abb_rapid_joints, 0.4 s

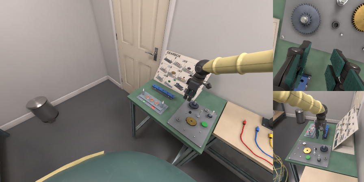R joints 122 9 47 95 -54 -56 -22, 740 77 113, 0 1 -100, -99 11 0, 36. Torso joints 656. Camera 115 51 641, 57 45 -69, 63 -78 0
MoveAbsJ [122.5,8.7,47.2,94.7,-54.2,-55.8,-21.6], vmax, fine, tool0;
g_MoveTo 35.8;
Set_torso [655.6];

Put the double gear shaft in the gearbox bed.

MoveAbsJ [120.7,12.1,44.9,92.2,-55.2,-56.0,-26.8], vmax, fine, tool0;
